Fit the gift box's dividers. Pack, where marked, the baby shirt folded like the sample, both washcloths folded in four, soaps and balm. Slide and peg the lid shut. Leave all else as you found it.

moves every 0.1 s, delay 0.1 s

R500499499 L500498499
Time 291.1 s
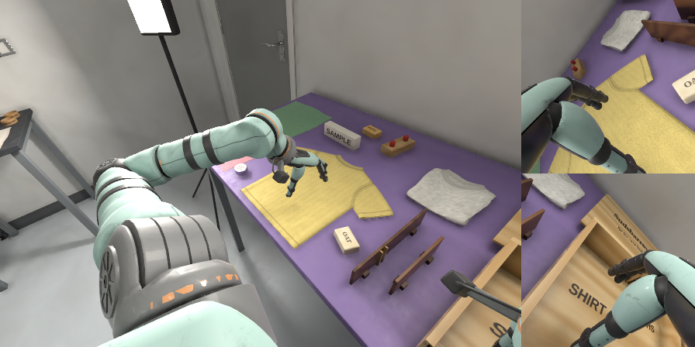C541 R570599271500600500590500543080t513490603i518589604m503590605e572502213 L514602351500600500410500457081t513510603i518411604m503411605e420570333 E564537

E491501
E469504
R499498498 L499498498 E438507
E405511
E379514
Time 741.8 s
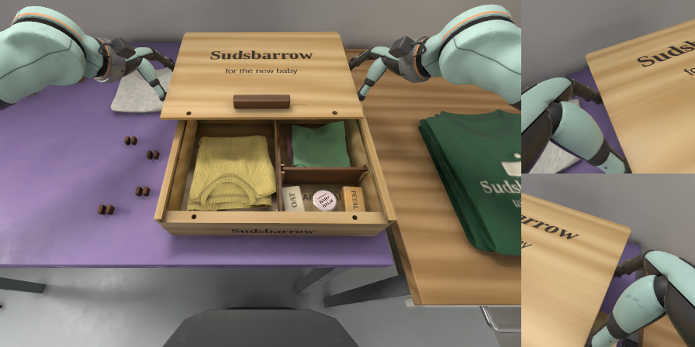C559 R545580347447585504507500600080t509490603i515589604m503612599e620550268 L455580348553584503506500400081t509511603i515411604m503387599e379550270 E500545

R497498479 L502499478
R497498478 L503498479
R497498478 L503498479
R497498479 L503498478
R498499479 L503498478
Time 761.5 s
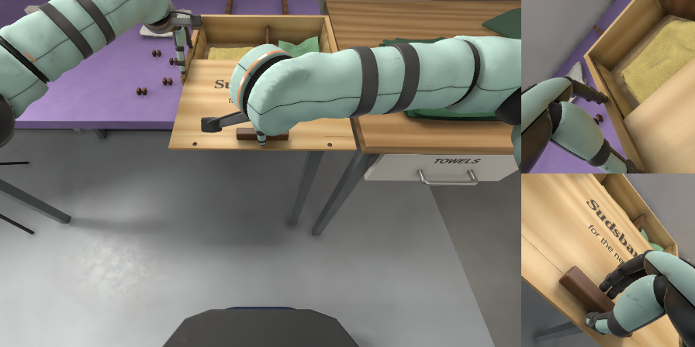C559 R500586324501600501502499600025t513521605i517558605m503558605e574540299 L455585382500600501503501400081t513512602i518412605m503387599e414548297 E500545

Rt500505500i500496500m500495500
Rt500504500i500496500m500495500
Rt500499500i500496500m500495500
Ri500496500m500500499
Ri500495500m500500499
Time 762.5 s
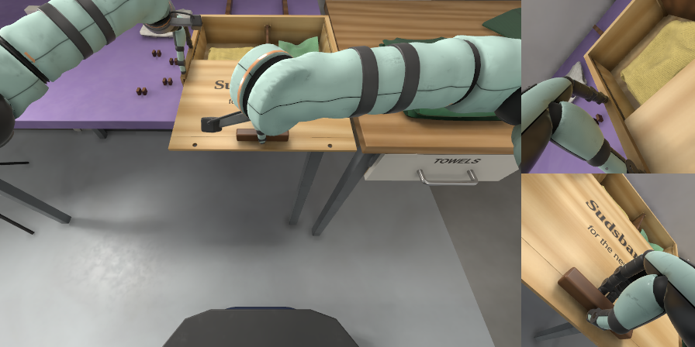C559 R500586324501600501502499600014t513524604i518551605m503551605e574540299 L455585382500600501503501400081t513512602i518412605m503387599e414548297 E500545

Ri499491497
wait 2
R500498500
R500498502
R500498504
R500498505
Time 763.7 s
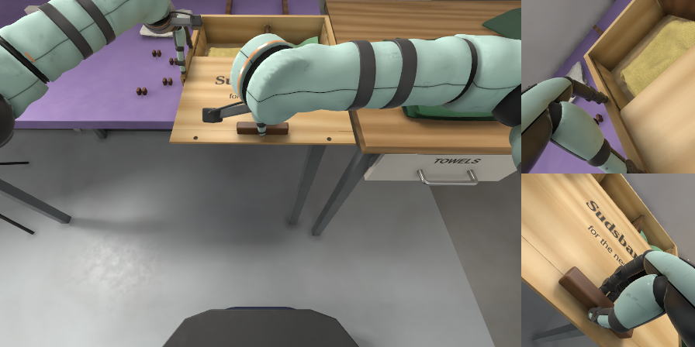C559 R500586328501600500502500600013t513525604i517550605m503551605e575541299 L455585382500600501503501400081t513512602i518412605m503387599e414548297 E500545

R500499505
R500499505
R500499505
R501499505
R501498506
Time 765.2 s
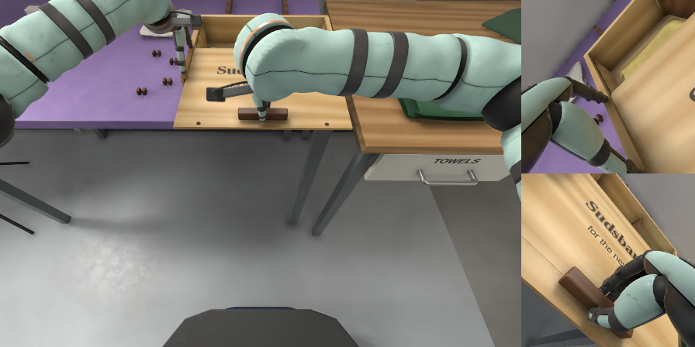C559 R500585337501600500502500600013t512525604i517550605m503551605e574543299 L455585382500600501503501400081t513512602i518411604m503387599e414548297 E500545

R500499506
R500499505m501494498
R500499505
R500499505
R500499505
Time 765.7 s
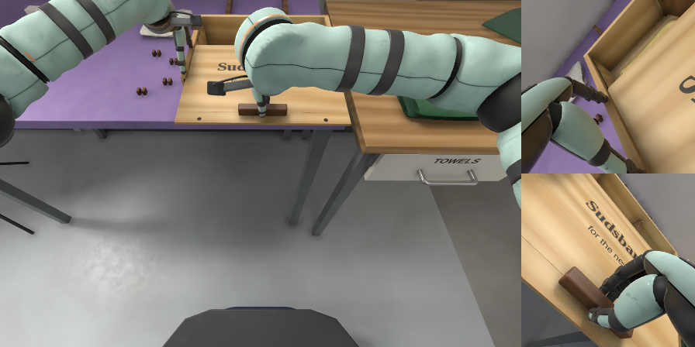C559 R500585340501600500502500600013t513525604i517550605m504551605e573543299 L455585382500600501503501400081t513512602i518411604m503387599e414548297 E500545

R501499506
R501500506
R500500505
R500499505
R500499506
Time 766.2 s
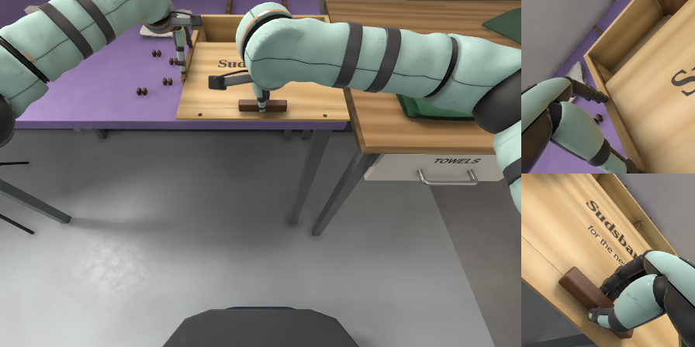C559 R501585344501600500502500600013t513525604i517550605m504551605e572544300 L455585382500600501503501400081t513511602i518411604m503387599e414548297 E500545

R500499506
R500499506
R500500506
R500500505
R501499505
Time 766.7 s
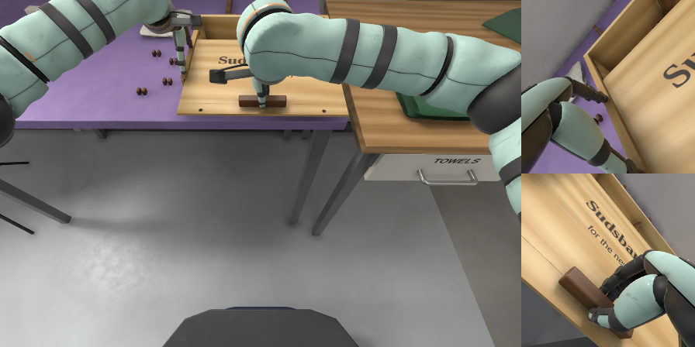C559 R501585347501600500502500600013t513525604i517550605m504550605e571544300 L455585382500600501503501400081t513511602i518411604m503387599e414548297 E500545

R501500506
R500500506
R500500505
R500500505 L500504499
R500500506
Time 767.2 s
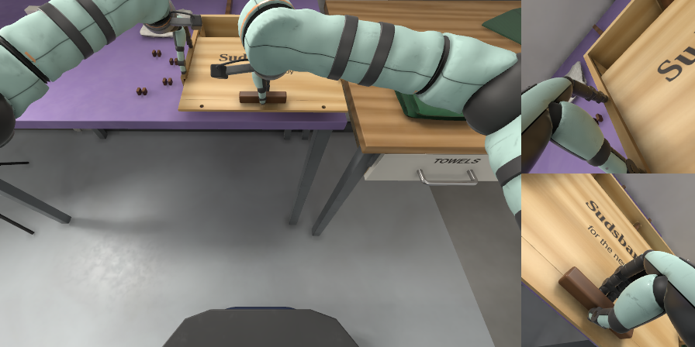C559 R501585349501600500502500600013t513525604i517550605m504550605e571545300 L455585382500600501503501400081t513511602i518411604m503387599e414548297 E500545

R500500506
R501500506
R501500506
R500500506
R500500506
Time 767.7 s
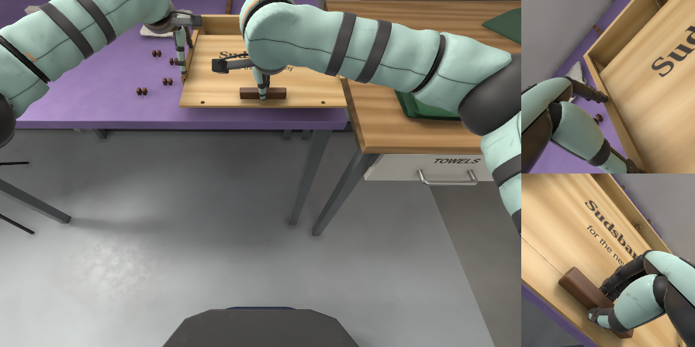C559 R501585353501600500502500600013t513525604i517550605m504550605e569545300 L455585382500600500503500400081t513511602i518411604m503387599e414548297 E500545

R500500506
R500500506
R500500506
R501500506
R501500506
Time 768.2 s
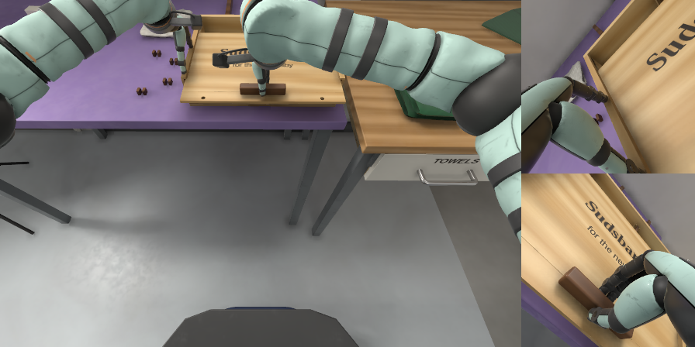C559 R501585356501600500502500600013t513525604i517550605m504550605e568546300 L455585382500600500503500400081t513511602i518411604m503387599e414548297 E500545

R500500506t502516495i500492497m500494497
R500500506
R500500506
R500500506
R500500506
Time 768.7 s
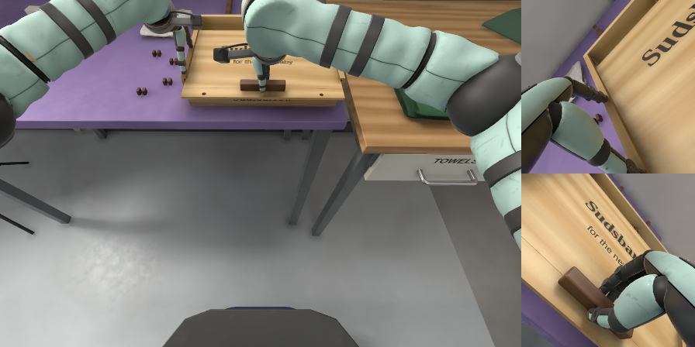C559 R501585359501600500502500600013t513524604i518550605m504550605e566546301 L455585382500600500503500400081t513511602i518411604m503387599e414548297 E500545

R501500506
R501500505
R501501505
R500500506
R500500506
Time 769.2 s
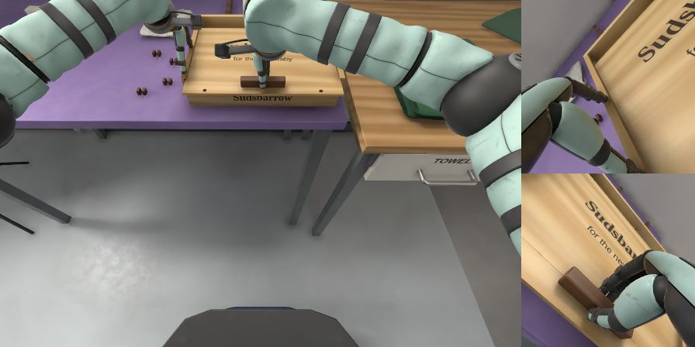C559 R501585362501600500502500600013t513524604i518550605m504550604e565546301 L455585382500600500503500400081t513511602i518411604m503387599e414548297 E500545

R500501506
R500500505
R501500506
R501501506
R500500506
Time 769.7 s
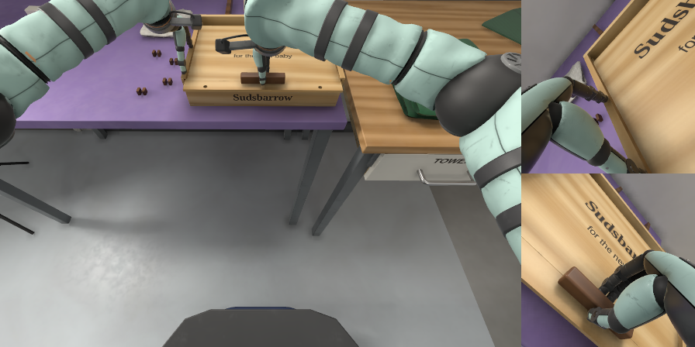C559 R501585365501600500502500600013t513524604i518550605m504550604e564546301 L455585382500600500503500400081t513511603i518411604m503387599e414548297 E500545

R500500506
R500501506
R501500506
R501500506
R500501506
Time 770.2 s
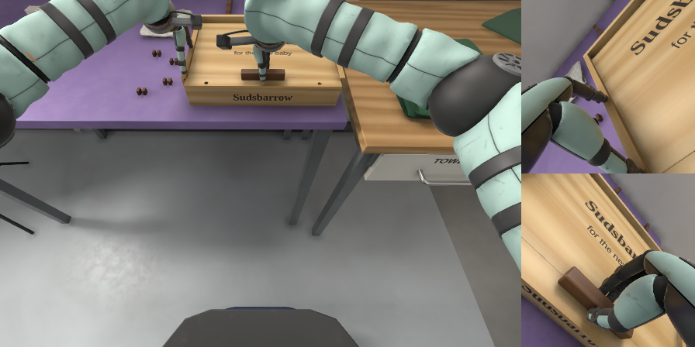C559 R501585369501600500502500600013t513524604i518549605m504550604e561546301 L455585382500600500503500400081t513511603i518411604m503387599e414548297 E500545

R500500506
R500500506i500494498
R500500506
R500500505
R501500504
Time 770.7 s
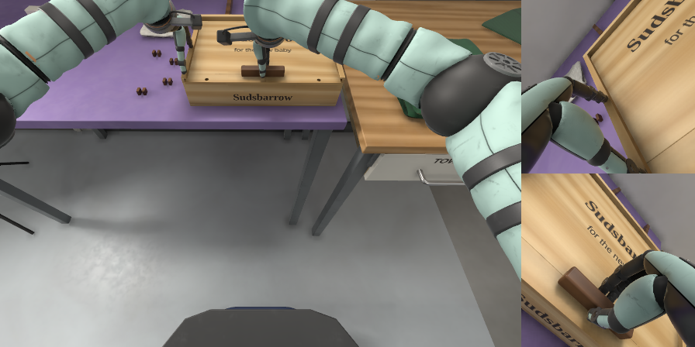C559 R501585371501600500502500600013t513524604i518550605m504550604e559546301 L455585382500600500503500400081t513511603i518411604m503387599e414548297 E500545

hold
hold
R500499500
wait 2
R501499499
hold
Rt501509498i500496499m500497499
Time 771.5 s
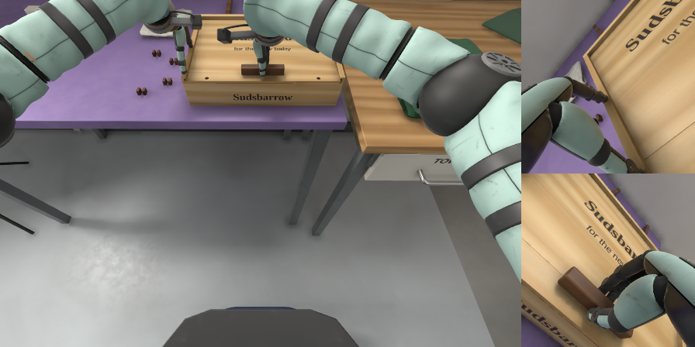C559 R501585372501600500502500600014t513524604i518550605m504551605e559546301 L455585382500600500503500400081t513511602i518411604m503387599e414548297 E500545

Rt500501500i500499500m500499500
Rt500499500i500501500m500501500
Rt500498500i500501500m500501500
Rt500498500i500502500m500502500
Rt500498500i500503500m500503500
Rt500493500i500509500m500509500
Rt500493500i500510500m500510500
Ri500509500
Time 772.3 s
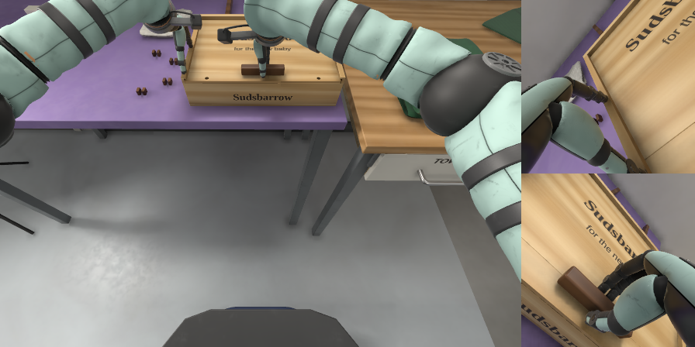C559 R501585372501600501502499600025t513519605i518557605m504557605e559546301 L455585382500600500503500400081t513511602i518411604m503387599e414548296 E500545

Rm500505500
Rt500499500
hold
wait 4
R500497500 L500500498t499489502i500506501m500528506
R500494500 L499495497t499483502i500511501m500534506
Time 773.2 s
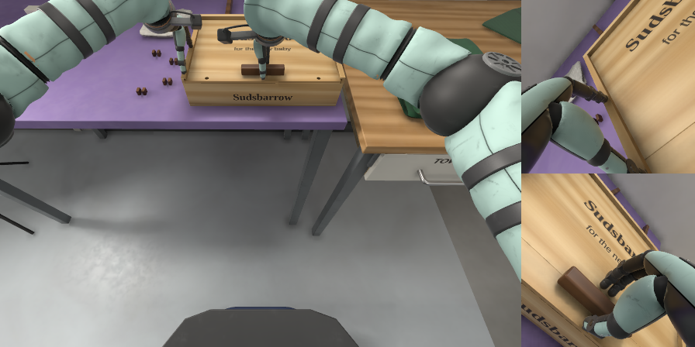C559 R501585372501600501502499600036t513515605i518564605m504564605e559546301 L455585382500600500503500400081t513511603i518411604m503388599e414548296 E500545

R500490499 L498488497t499483502i500513501m500530504
R500486498500500501500 L496483495t500487501
R499483497499499501500 L490482492500502500500t500491500i500508499m500510500
R497483497499497500500 L483486489500504500500i500511500m500512500
R491488498500495500500 L479490489500505500500t500494499i500511500m500512500
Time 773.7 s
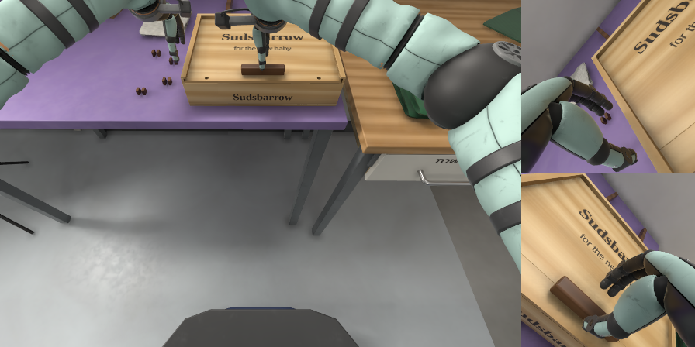C559 R500578372500600500500500600036t513515605i518564605m504564605e558542300 L450578378500600500500500400049t513490605i517429605m503427605e408544294 E500545

R486493499500494500500 L479492489499505500500t500501500i500502500m500501500
R484495499500493500500 L479492490499505500500t501492499i500505499m500502499
R484495499501492500500 L479492489500505500500t500498500i500502500m500504500
R485495499501491501500 L479492489500506500500t500497500i500504500m500503500
R485496498500492501500 L479492489500506500500t500492499i500507499m500505500
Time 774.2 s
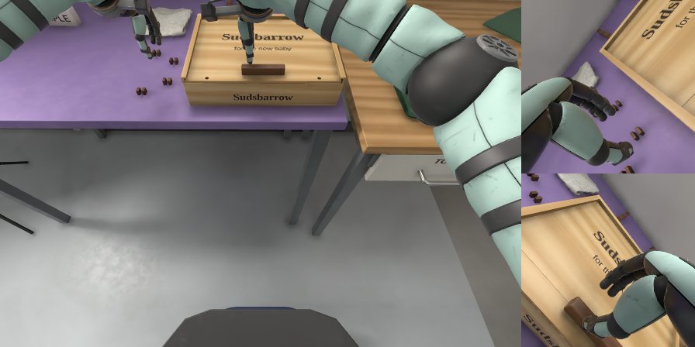C559 R492575372500600500486500599036t513515605i518564605m504564605e552541300 L439574373500600500490500401037t513485604i517436605m503434605e398544287 E500545

R486496498500493500500 L482492490500505500500t500501500i501500500m501500500
R487496498500493500500 L484493491500504500500t500501500i500498500m500502500
R491497498500495500500 L487495493499503500500
R495497499500497501500 L491496494499502500500
R497498498500498501500
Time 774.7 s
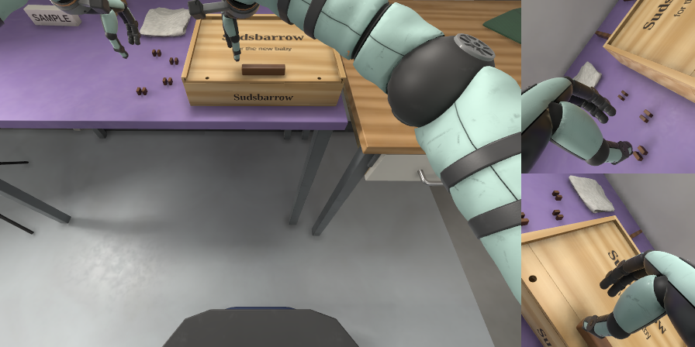C559 R485574372500600499475501597036t513515605i518564605m504564605e546541300 L430571369500600500483500402035t513484604i517436605m503436605e391543283 E500545

R500499498 L500498498
hold
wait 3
R502498498
R503498497 L502499499
hold
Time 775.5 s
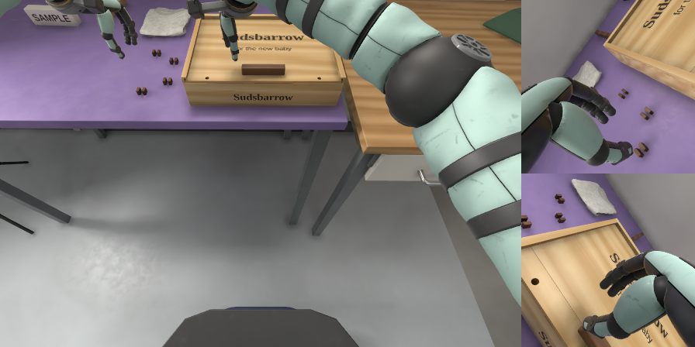C559 R485574372499600499474500597036t513515605i518564605m504564605e546541300 L430572369500600499483499402035t513484604i517436605m503437605e391543282 E500545

hold
hold
hold
B502503500
B506507500
B511512500
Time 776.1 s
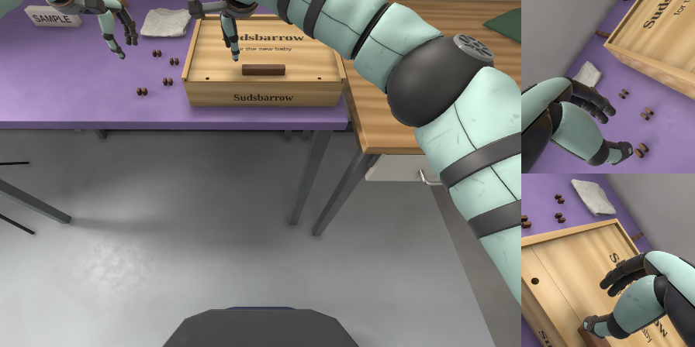C559 R485574372499600500474500597036t513515605i518564605m504564605e546541300 L430571369500600500483500402035t513484604i517436605m503437605e391543283 E500545

B516518500
L499500501500500500500 B520523499
B524527499
B528531499
L500498498 B531535499
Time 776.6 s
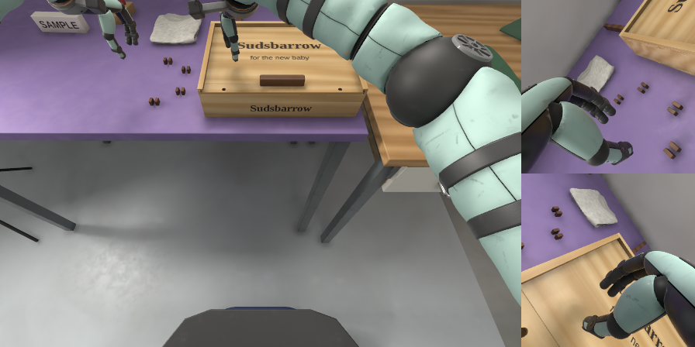C559 R485574372499600499474500597036t513515605i518564605m504564605e547541298 L430571370500600500483500402035t513484604i517436605m503437605e393543281 E500545

R500499499 B534539499
B537543499
B540546499
B542548499
B544550499
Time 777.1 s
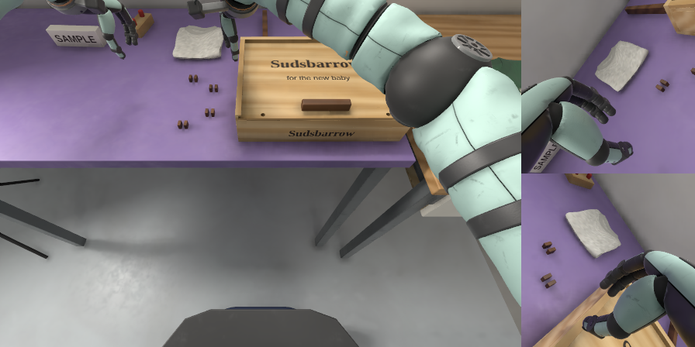C559 R485574372499600499474500597036t513515605i518564605m504564605e546541300 L430572369500600500483500402035t513484604i517436605m503437605e391543283 E500545

B546552499
B547553499
B547553499
B547553499
B546553499
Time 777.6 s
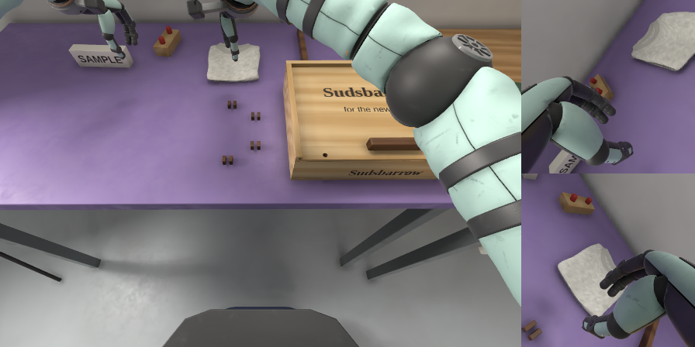C559 R485574372500600499474501597036t513515605i518564605m504564605e549541297 L430572369500600499483499402035t513484604i517436605m503437605e394543280 E500545

B546552499
B545551499
B543549499
B540547499
B538544499
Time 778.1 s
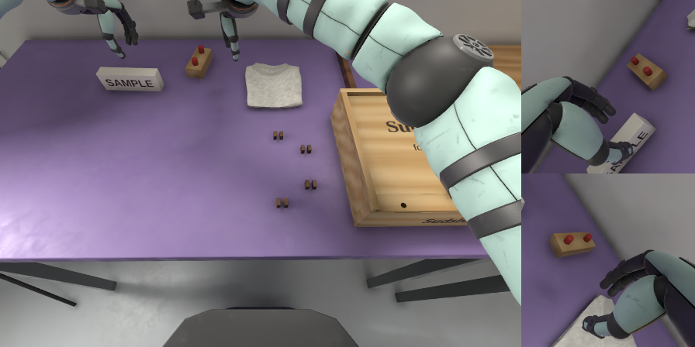C559 R485575372500600499474501597036t513515605i518564605m504564605e549541297 L430572369500600499483499402035t513484604i517436605m503437605e394543280 E500545

B536540499
B533537499
B529533500
B525528500
B521524499
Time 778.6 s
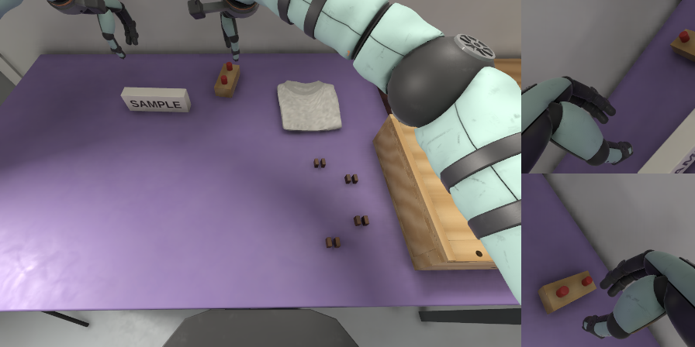C559 R485575372500600499474501597036t513515605i518564605m504564605e549541297 L430572369500600499483499402035t513484604i517436605m503437605e393543280 E500545

R503497496501500500500 B517519499
B512514500
B508509500
B504505500
hold
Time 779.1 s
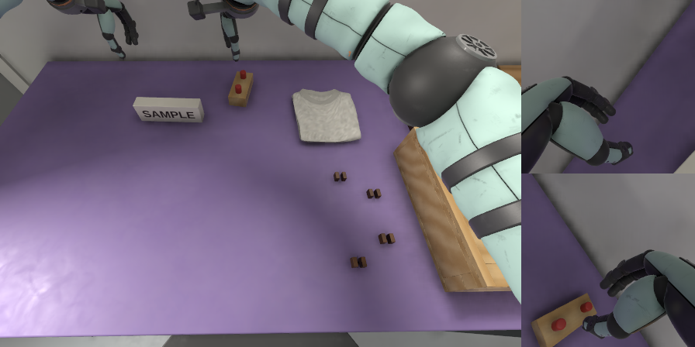C559 R485574372500600500474500597036t513515605i518564605m504564605e548541299 L430572369500600499483499402035t513484604i517436605m503437605e392543282 E500545

hold
hold
hold
hold
hold
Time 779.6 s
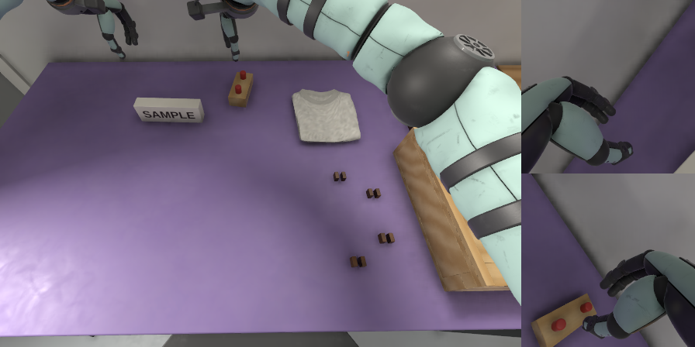C559 R485574372500600500474500597036t513515605i518564605m504564605e546541300 L430572369500600499483499402035t513484604i517436605m503437605e391543282 E500545

hold
hold
R502501497t500502500i499500500
R502505497t500507499i499497500m500499500
R502508497t500502500i500498500m500498500
R502511497t500505499i500497500
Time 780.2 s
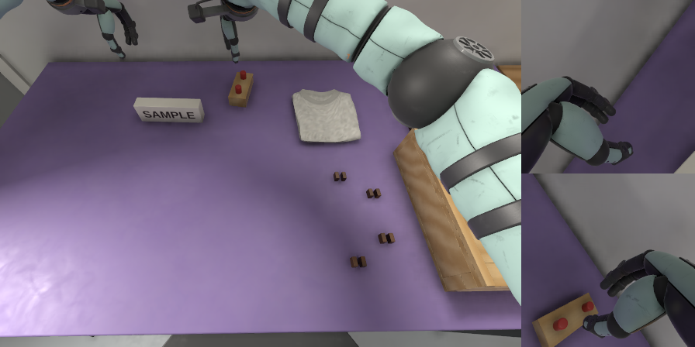C559 R485576371500600500474500597032t513518604i518562605m504563605e547543300 L430572369500600500483500402035t513484604i517436605m503437605e391543282 E500545

R502513496t500499500i500499500
R502514495
R503515496i500501500
R503515496
R503514496
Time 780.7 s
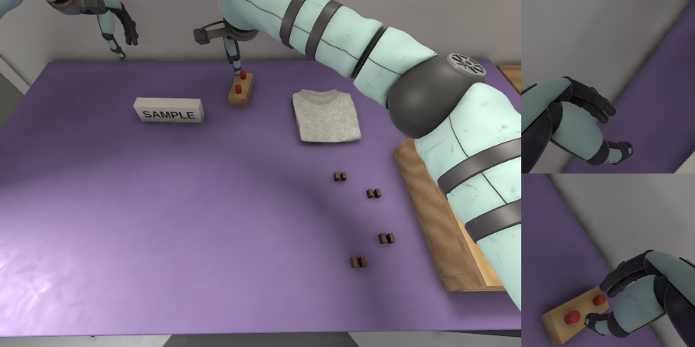C559 R485584370500600500474500597031t513518604i518561605m504562605e549547300 L430571369500600500483500402035t513484604i517436605m503437605e391543282 E500545

R503515496
R502515496
R502515497
R501513498
R501512498
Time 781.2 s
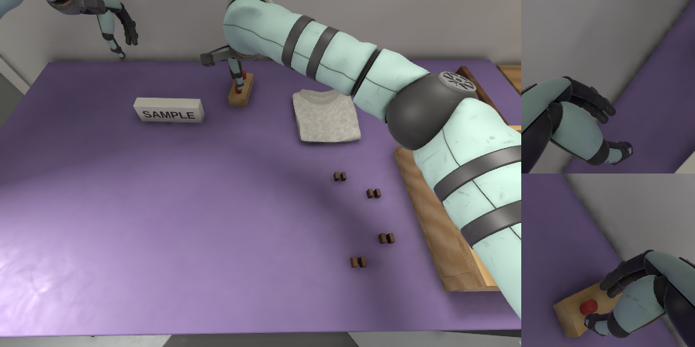C559 R486593369500600500474500597031t513518604i518562605m504562605e551552300 L430571369500600500483500402035t513484604i517436605m503437605e391543282 E500545

R501509498
R501505499
R501502499
hold
hold
